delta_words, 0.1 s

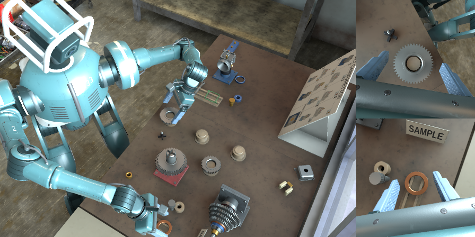R -42 1119 434, 51 86 0, -1 0 -100, 65. L -26 1106 890, -47 87 -16, -32 0 95, 99. Base. Camera 1172, 0 79 61, 100 0 0

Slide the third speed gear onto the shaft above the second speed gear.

R right 0 L down 15 tipaway 0 close 2
